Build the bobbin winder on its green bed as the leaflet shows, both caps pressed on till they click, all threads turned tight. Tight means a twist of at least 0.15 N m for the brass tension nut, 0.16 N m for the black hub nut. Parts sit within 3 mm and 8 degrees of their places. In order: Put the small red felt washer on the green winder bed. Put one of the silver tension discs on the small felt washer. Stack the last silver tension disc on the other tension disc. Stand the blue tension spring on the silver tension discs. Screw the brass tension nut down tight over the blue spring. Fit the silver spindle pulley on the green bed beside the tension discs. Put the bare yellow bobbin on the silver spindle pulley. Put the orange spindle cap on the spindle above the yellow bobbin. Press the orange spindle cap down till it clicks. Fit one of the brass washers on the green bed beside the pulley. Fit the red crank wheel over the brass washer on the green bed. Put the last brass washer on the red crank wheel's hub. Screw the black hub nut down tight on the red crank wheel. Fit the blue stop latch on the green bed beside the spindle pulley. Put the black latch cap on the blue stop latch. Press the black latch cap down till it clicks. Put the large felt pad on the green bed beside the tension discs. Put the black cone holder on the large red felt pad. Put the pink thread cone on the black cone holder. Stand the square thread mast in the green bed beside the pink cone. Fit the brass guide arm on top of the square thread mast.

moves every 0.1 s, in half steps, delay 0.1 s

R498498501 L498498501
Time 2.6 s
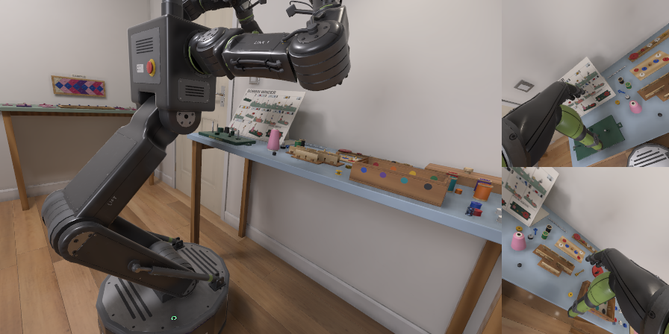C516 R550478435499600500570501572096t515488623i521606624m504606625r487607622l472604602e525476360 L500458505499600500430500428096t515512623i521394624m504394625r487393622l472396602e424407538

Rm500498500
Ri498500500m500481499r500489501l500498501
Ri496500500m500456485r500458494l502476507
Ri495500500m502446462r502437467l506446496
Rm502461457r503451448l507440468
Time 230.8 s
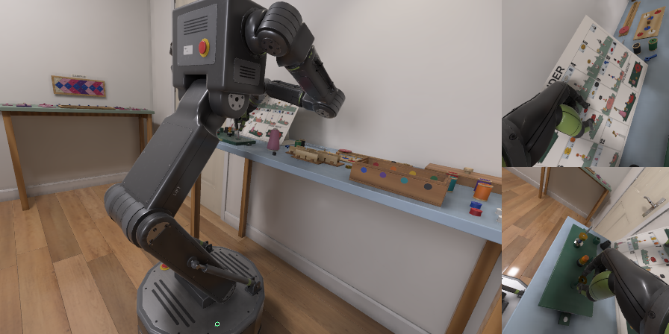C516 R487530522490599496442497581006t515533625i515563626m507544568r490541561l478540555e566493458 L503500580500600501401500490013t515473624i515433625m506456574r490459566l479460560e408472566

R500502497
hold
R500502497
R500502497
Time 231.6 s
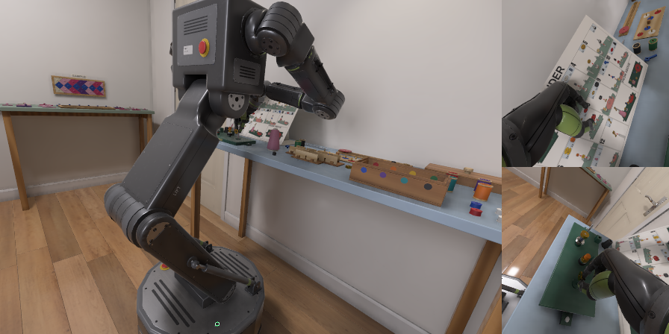C516 R487532522490599496442497581000t516538623i516559625m507543568r490541561l478540555e566495458 L503500580500600501401500490013t515473624i515433625m506456574r490459566l479460560e408472566

R500508497
R500508497
R500508497
R500508497
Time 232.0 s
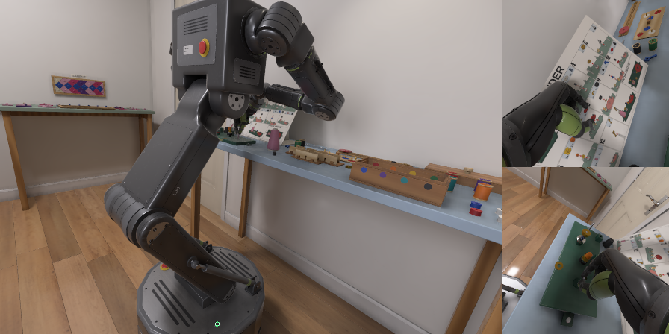C516 R487534522490599496442497581000t516539623i516559625m507543568r490541561l478540555e566496457 L503500580500600501401500490013t515473624i515433625m506456574r490459566l479460560e408472566

R500510497
R500510497
R500508497
R500508497
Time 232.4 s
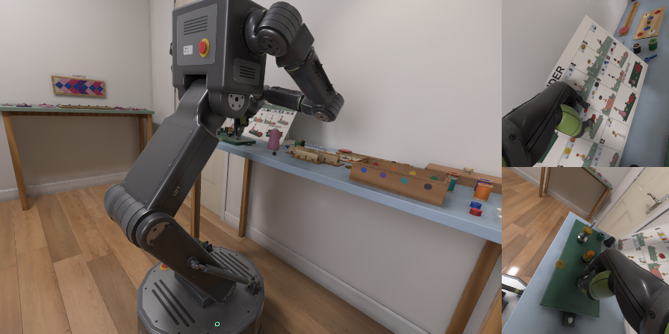C516 R487536522490599496442497581000t516538623i516559625m507543568r490541561l478540555e565497456 L503500580500600501401500490013t515473624i515433625m506456574r490459566l479460560e408472566

R500508497
R500508497
hold
hold
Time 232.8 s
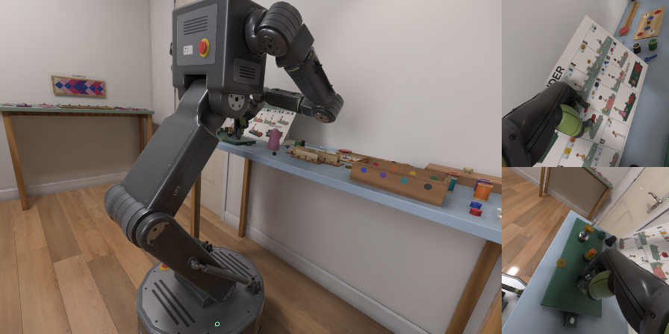C516 R486538522490599496442497581000t516538623i516559625m507543568r490541561l478540555e565498456 L503500580500600501401500490013t515473624i515433625m506456574r490459566l479460560e408472566

hold
Ri500499500
Ri500499500
Rt500498500i500502500
Rt500495500i500504500
Rt500490501i500509500m500500502r500500501l500500501
Rt499490501i499508500r500500502l501499502
Rt499492501m500500502r500500503l501498503
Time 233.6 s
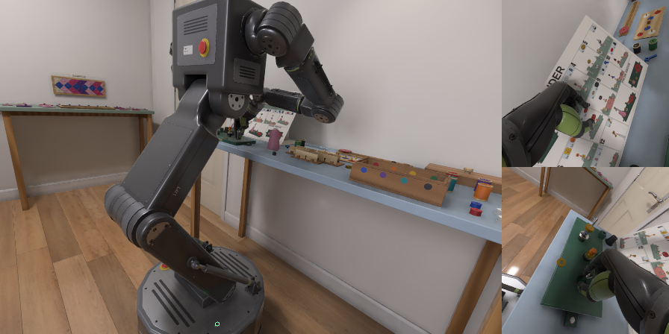C516 R487539522490599496442497581005t516533623i516564625m507544569r490541561l478540555e565498456 L503500580500600501401500490013t515473624i515433625m506456574r490459566l479460560e408472566

Rm500500502l501499503
Rt500497500m500500502r500500502l500500502
Rm500500502r500500502
R500490497t500499500m500500502l500500501
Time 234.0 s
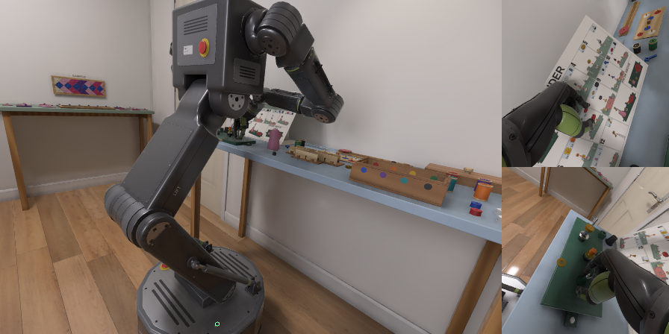C516 R487539522490599496442497581015t515526624i515569625m507543571r490541564l479539558e565498456 L503500580500600501401500490013t515473624i515433625m506456574r490459566l479460560e408472566

R500474497m500500502r500499501
R500458497
R500446497e511470519
R500444497
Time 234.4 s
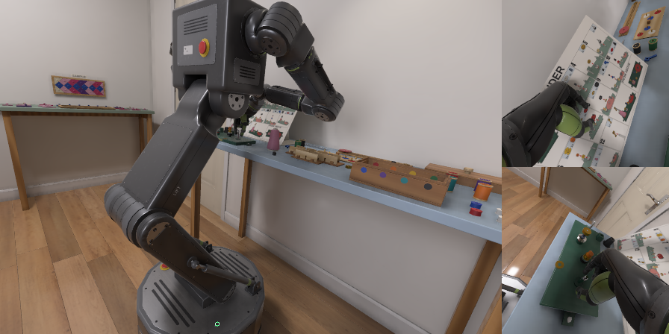C516 R487534522490599497442497581017t515524624i515569625m507543573r490540566l479539559e566496457 L503500580500600501401500490013t515473624i515433625m506456574r490459566l479460560e408472566

R499450498
R498464497
hold
hold
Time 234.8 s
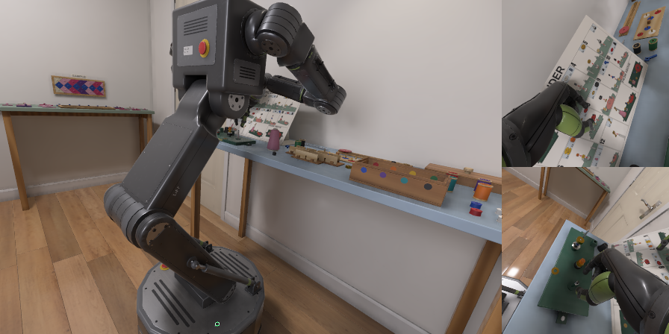C516 R487524522490599497442497581017t515524624i515569625m507543574r490540566l479539559e568490460 L503500580500600501401500490013t515473624i515433625m506456574r490459566l479460560e408472566

R500498497
hold
Rt500499500i500502501
Rt500491502i499511503
Rt500478502i499520502
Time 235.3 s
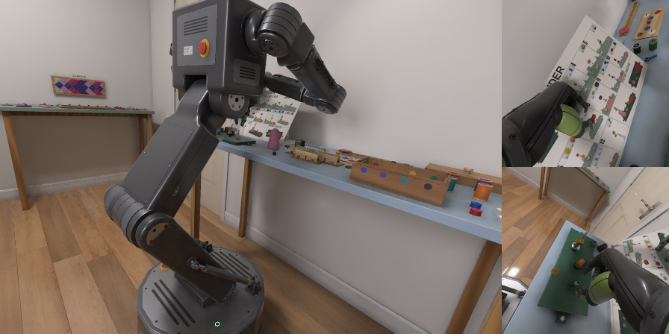C516 R487523522490599496442497581018t515524624i515571626m507543574r490540566l479539559e568490460 L503500580500600501401500490013t515473624i515433625m506456574r490459566l479460560e408472566

Rt500470499i500528498
Rt501473497i501524496
hold
Rt500493498
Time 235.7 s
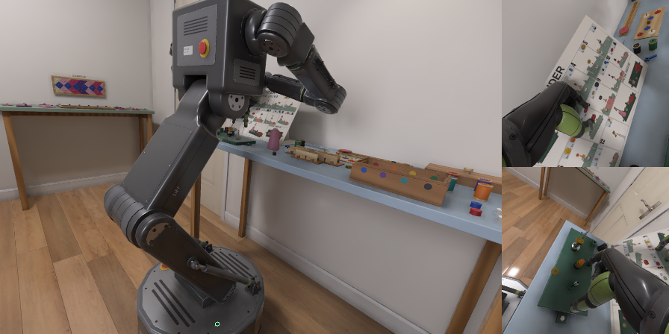C516 R487523522490599496442497581062t515494625i515600625m507543574r490540566l479539559e568490460 L503500580500600501401500490013t515473624i515433625m506456574r490459566l479460560e408472566

hold
hold
hold
R499484498t500515501i500485501
R495474496t500517500i500482498
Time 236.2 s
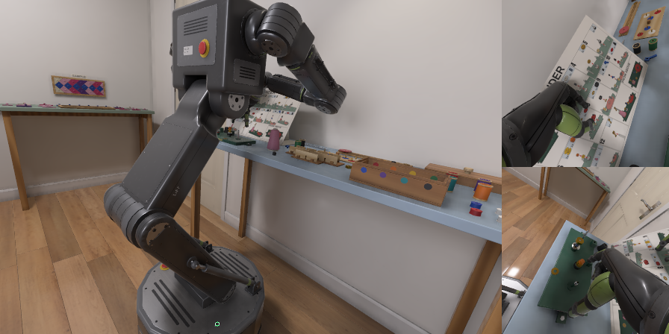C516 R487523522490599496442497581072t515488623i515605624m507543574r490540566l479539559e568490460 L503500580500600501401500490013t515473624i515433625m506456574r490459566l479460560e408472566

R475490489500506497500t500515496i500485494
R454516481500512497500t500511490i501487483
R443540479501516494500t501511484i501489486
R446552480501518494500t501511487i501490491
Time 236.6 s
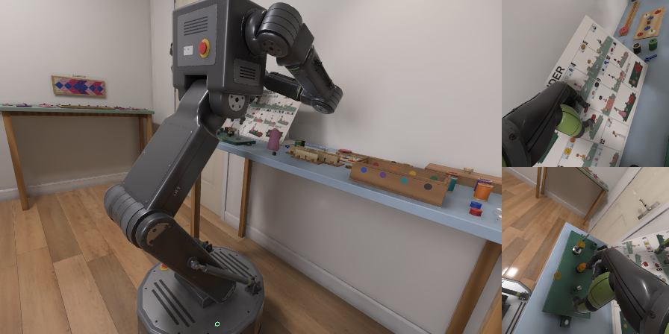C516 R482523520491600497445498584040t515508619i516582616m507543574r490540566l479539559e564491463 L503500580500600501401500490013t515473624i515433625m506456574r490459566l479460560e408472566

R459556485502516496500t501512492i501492498
R477554489502512496500t499503498i500499499
R490542493500508497500t500504500i500497500
R498530497500506497500t500502500
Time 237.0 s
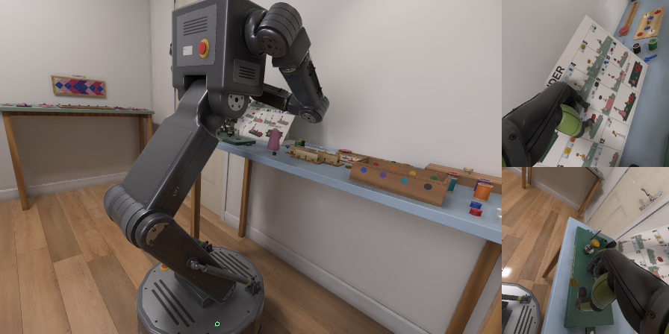C516 R473535517495600498456499590022t517521606i517572607m507543574r490540566l479539559e556500464 L503500580500600501401500490013t515473624i515433625m506456574r490459566l479460560e408472566

R499518498
R499508498i500499500
Rt500501499i500497499m500500499r500500499l500500499
Rt500502500i500499500m500500501r500500501l501500500
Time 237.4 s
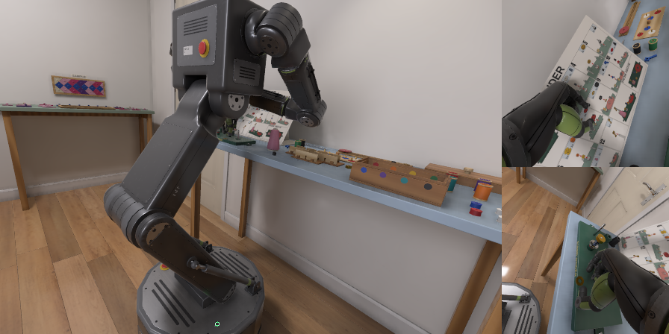C516 R472539517496600498458500591018t517523606i517570608m507543574r490540566l479539559e554503463 L503500580500600501401500490013t515473624i515433625m506456574r490459566l479460560e408472566

Rt500502500i500498500m499500500r500500499
Rt501501500i500501500m500500501r500500501l500500501
hold
R500498497
hold
R500502497
R499504496498500501500
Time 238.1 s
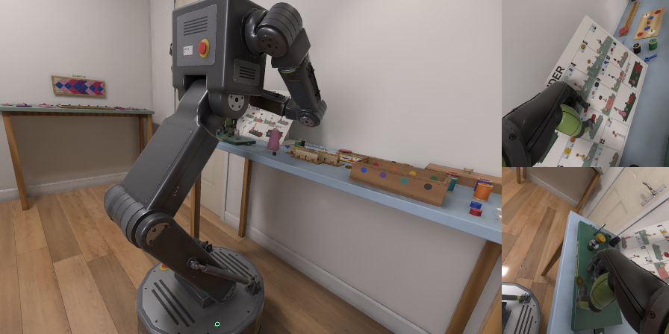C516 R472540517496600498458500591016t517525606i517569607m507543574r490540566l479539560e554503463 L503500580500600501401500490013t515473624i515433625m506456574r490459566l479460560e408472566

R499506496
R499508498
R500508497
R500506497
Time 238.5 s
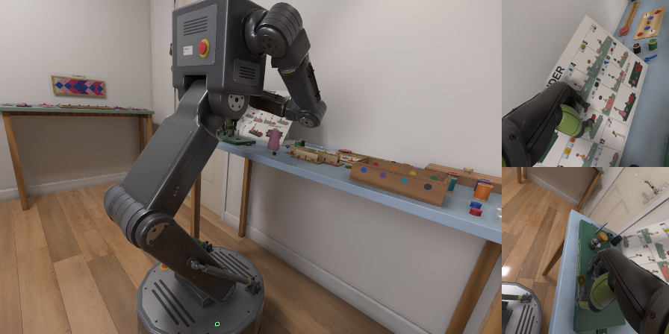C516 R472541517495600497458501591016t517525606i517569607m507543574r490540566l479539560e554503462 L503500580500600501401500490013t515473624i515433625m506456574r490459566l479460560e408472566

R500506497
R500508497
R500506497
R499502498
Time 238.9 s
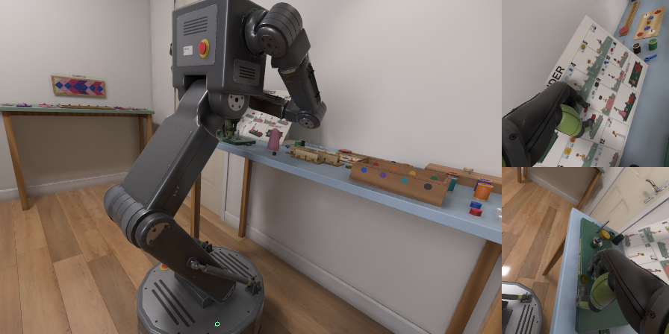C516 R472543517495600497458501591016t517525606i517569607m507543574r490540566l479539560e554504461 L503500580500600501401500490013t515473624i515433625m506456574r490459566l479460560e408472566

R499502498e501496502
R500502497e501496502
R502502499e503498500
R500504497
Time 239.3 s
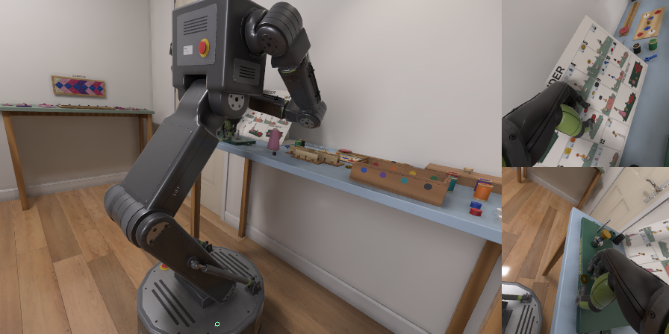C516 R472544517495600497458500591016t517525606i517569607m507543574r490540566l479539560e554504461 L503500580500600501401500490013t515473624i515433625m506456574r490459566l479460560e408472566

Ri500501501
R500498497
Rt499499501
Ri499501501
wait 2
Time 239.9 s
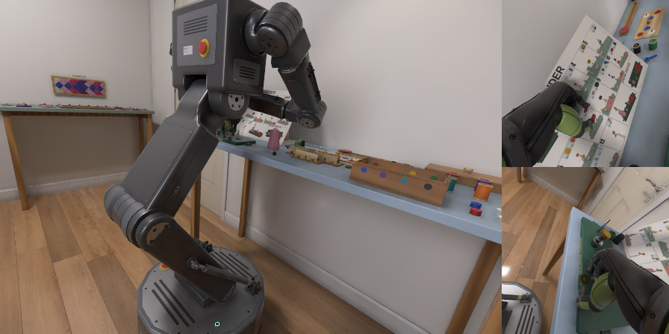C516 R472544517495600497458500591017t516524607i517569607m507543574r490540566l479539560e554504461 L503500580500600501401500490013t515473624i515433625m506456574r490459566l479460560e408472566

hold
Rt501505500i500496501
hold
Ri501495500
Rt500502500i500495500
Rt500502500i500495500
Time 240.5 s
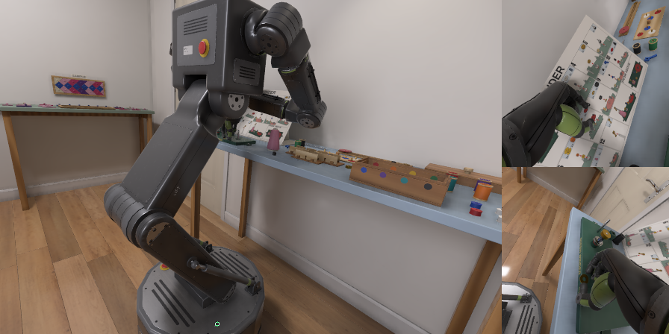C516 R472544517495600498458500591010t517529607i518564608m507543574r490540566l479539560e554504461 L503500580500600501401500490013t515473624i515433625m506456574r490459566l479460560e408472566

Rt500502500i500495500
Rt500503500i500495500
Rt500500499i500499499r500500499
Rt501502498i501497498m500500497r500500497l500500498
Rl501500497
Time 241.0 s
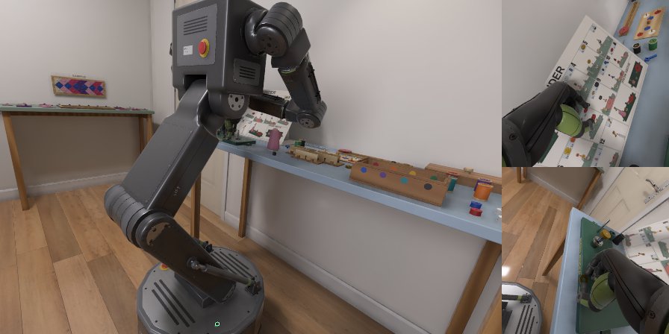C516 R472544517495600497458500591007t517530607i518561608m507543574r490540566l479539560e554504461 L503500580500600501401500490013t515473624i515433625m506456574r490459566l479460560e408472566

Rt500504499i500496499m500500497r500500497
Ri500496499m500500497r500500497l501501497
Rm500500497r500500497
Ri501495498m500500497r500500497l500500498
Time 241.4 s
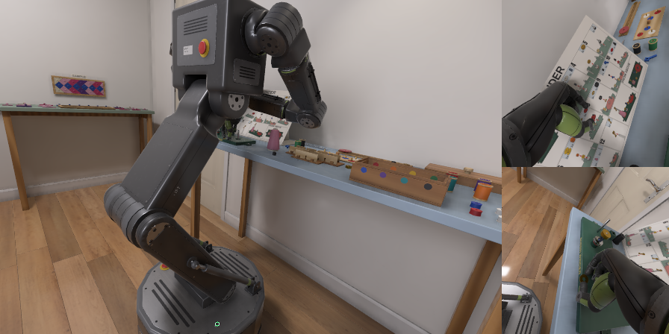C516 R472544517495600497458500591007t518530607i518561608m507543570r490540562l479539556e554504461 L503500580500600501401500490013t515473624i515433625m506456574r490459566l479460560e408472566

Rm500500497r500501498l500500498
R500496497
R500494497
R499488498m500501499r499501499l500501499
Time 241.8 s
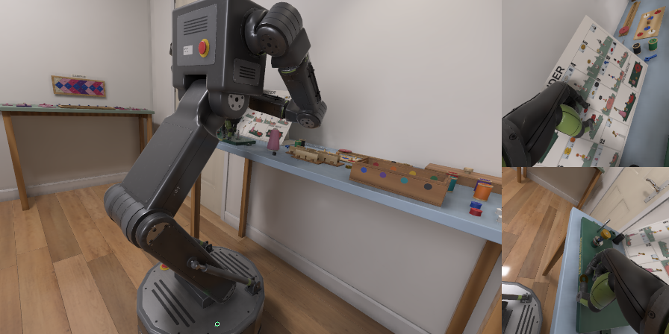C516 R472544517495600497458501591007t518530607i518561608m507543567r491541559l479540554e554504461 L503500580500600501401500490013t515473624i515433625m506456574r490459566l479460560e408472566

R499484498
R502476499
R507462500501504502500
R515452504500508500500
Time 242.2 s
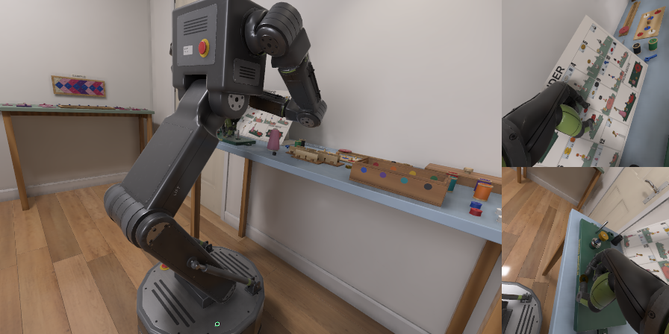C516 R472541517495600497458500591007t518530607i518561608m507544566r490541559l478541553e554503462 L503500580500600501401500490013t515473624i515433625m506456574r490459566l479460560e408472566

R534450513500516500500
R547454518500524500500
R556474519502526499500
R549494516502522499500
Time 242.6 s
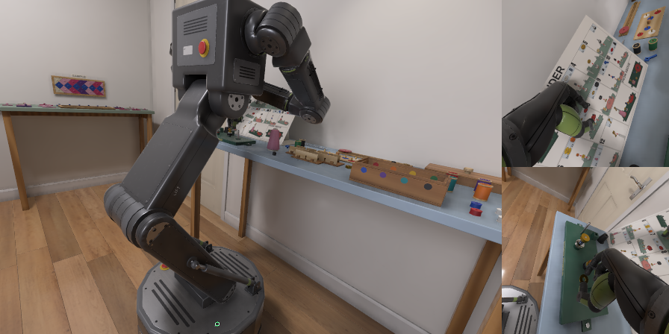C516 R479531520495600498469500595007t518530607i518561608m507544566r490541559l478541553e557499463 L503500580500600501401500490013t515473624i515433625m506456574r490459566l479460560e408472566

R534506510500516500500
R518510504500510500500
R506508501
hold
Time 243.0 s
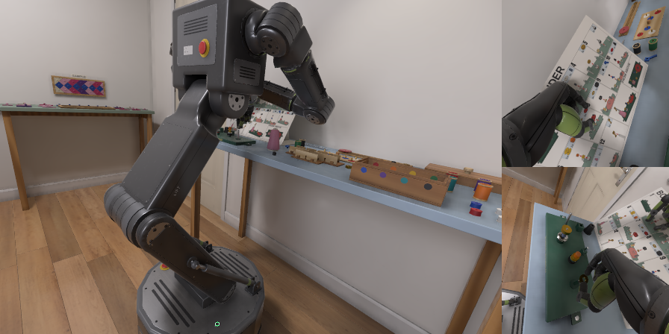C516 R487531523495600499481500598007t518530607i518561608m507544566r490541559l478541553e559500460 L503500580500600501401500490013t515473624i515433625m506456574r490459566l479460560e408472566

hold
R500500497
hold
hold
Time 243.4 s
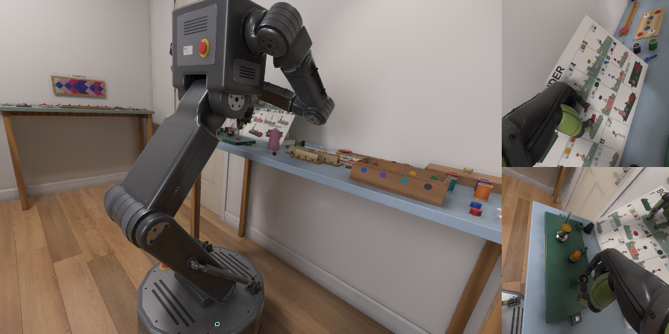C516 R487532523495600499482500598007t518530607i518561608m507544566r490541559l478541553e559500460 L503500580500600501401500490013t515473624i515433625m506456574r490459566l479460560e408472566

hold
R499500496
R499502496
R499502496
R500502497
hold
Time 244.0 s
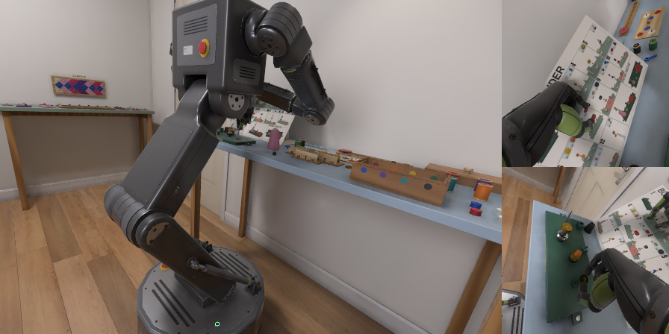C516 R487533523495600499482500598007t518530607i518561608m507544566r490541559l478541553e559500460 L503500580500600501401500490013t515473624i515433625m506456574r490459566l479460560e408472566

hold
R500498497
hold
R499500498
hold
R500502497
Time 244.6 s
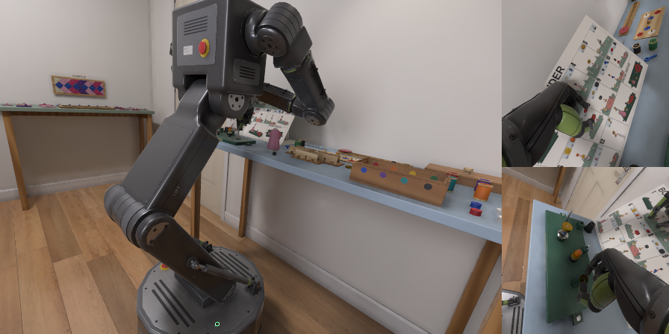C516 R487534523495600499482500598007t518530607i518561608m507544566r490541559l478541553e559501460 L503500580500600501401500490013t515473624i515433625m506456574r490459566l479460560e408472566

R500502497e504496502
R500502497
R500502497
R500506497
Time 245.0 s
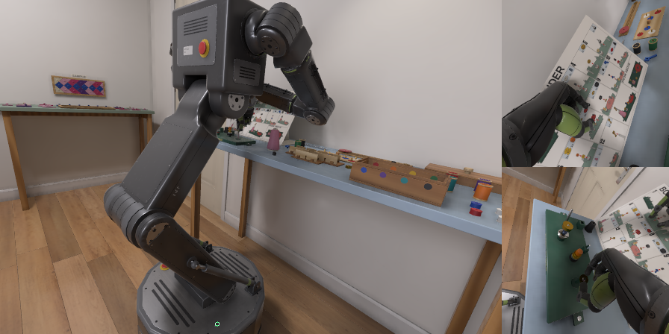C516 R487535523495600499482500598007t518530607i518561608m507544566r490541559l478541553e560500460 L503500580500600501401500490013t515473624i515433625m506456574r490459566l479460560e408472566

R500508497
R499508498
R498506497
R499502496
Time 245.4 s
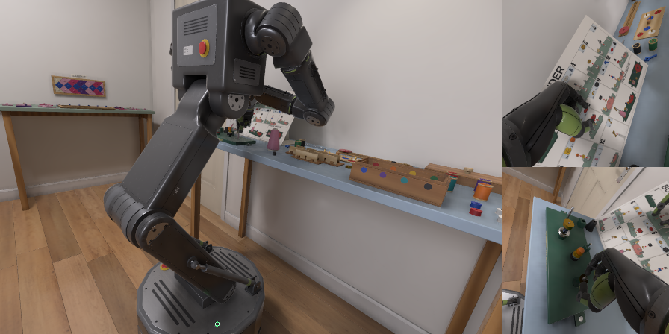C516 R487537523495600499482500598007t518530607i518561608m507544566r490541559l478541553e559501459 L503500580500600501401500490013t515473624i515433625m506456574r490459566l479460560e408472566

R500500497
R500502497
R500504497
R500506497
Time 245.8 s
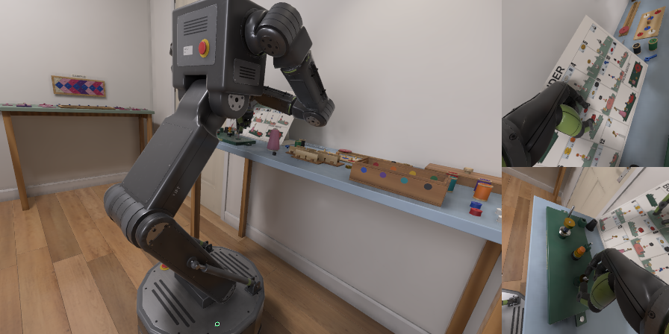C516 R487537523495600499482500598007t518531607i518561608m507544566r490541559l478541553e559502459 L503500580500600501401500490013t515473624i515433625m506456574r490459566l479460560e408472566

R500508497
R500510497
R500510497t499503498r500501499
R500510497
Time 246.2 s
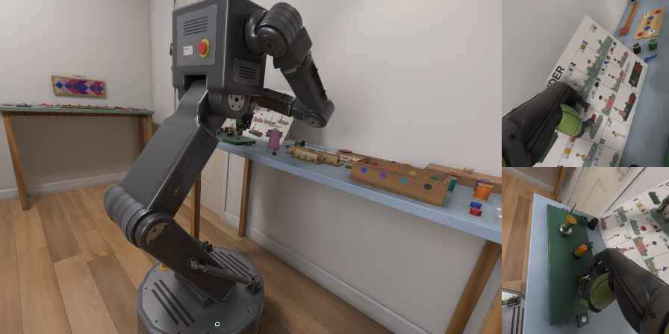C516 R487539523495600499482500598007t518531607i518561608m507544566r490541559l478541553e559502458 L503500580500600501401500490013t515473624i515433625m506456574r490459566l479460560e408472566

R500510497
R499510496
R499508496
R500506497
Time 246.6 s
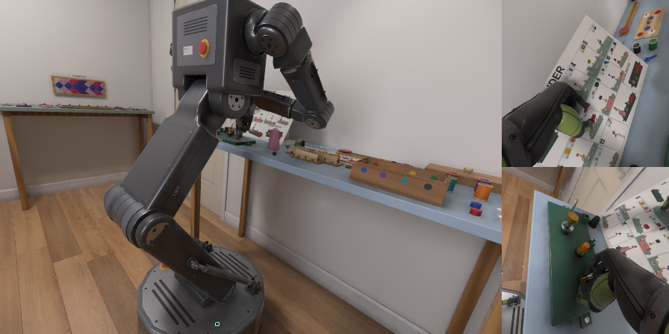C516 R487542523495600499482500598007t517531607i518561608m507544566r490542558l478541553e559503457 L503500580500600501401500490013t515473624i515433625m506456574r490459566l479460560e408472566

R500496497
R500492497
hold
hold
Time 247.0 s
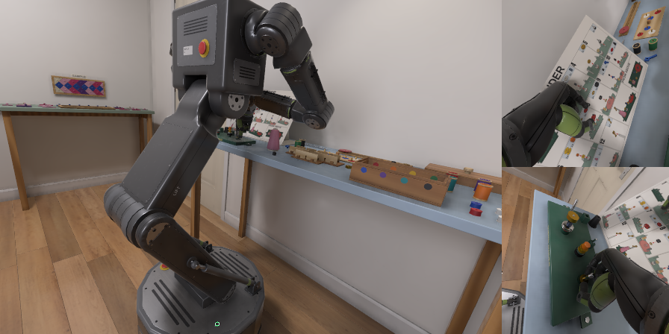C516 R487542523495600499482500598007t517531607i518561608m507544566r490542558l478541553e559504457 L503500580500600501401500490013t515473624i515433625m506456574r490459566l479460560e408472566

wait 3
R499500498
R499502498
R500502497
R500502497
hold
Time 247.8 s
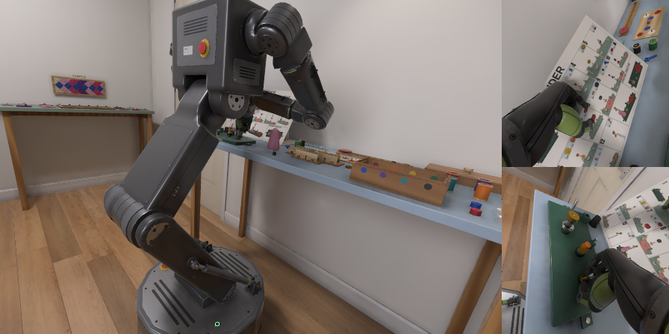C516 R487543523495600499482500598007t517531607i518561608m507544566r490542558l478541553e558504457 L503500580500600501401500490013t515473624i515433625m506456574r490459566l479460560e408472566

hold
hold
Rt500502499i501497499
Rt500501500i500499500
Rt500498500i500502500
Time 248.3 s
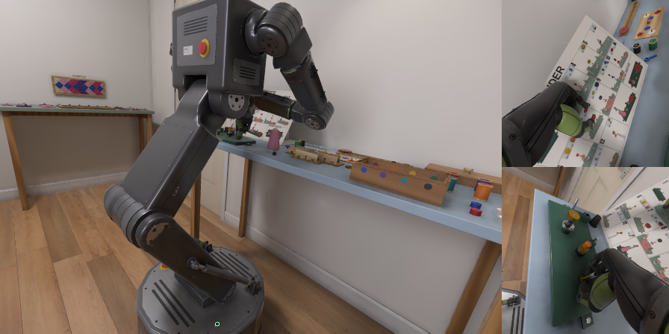C516 R487543523495600499482500598007t517531607i518561608m507544566r490542558l478541553e558504457 L503500580500600501401500490013t515473624i515433625m506456574r490459566l479460560e408472566

Rt500496500i499504500
Rt500493500i499509500m500500501r500500501l500500501
Rt500495499i499507499m500499505r500500503l501498503
Ri500504499m500500506r500500504
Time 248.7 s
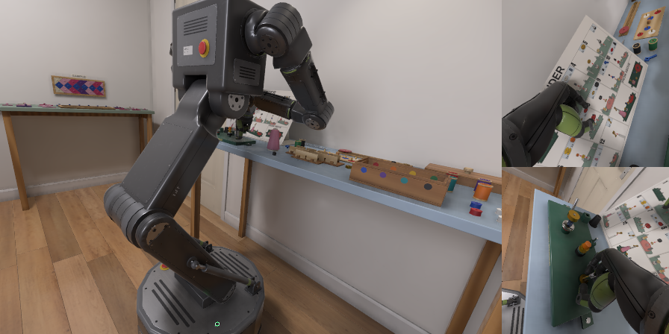C516 R487543523495600499482500598014t517527607i517566609m507544566r490542558l478541553e558504457 L503500580500600501401500490013t515473624i515433625m506456574r490459566l479460560e408472566

Rm500500506r500500504l501498503
Rr500500502l500500502
Rr500500502l500500502
R500496497i500499500m499500501r500500502
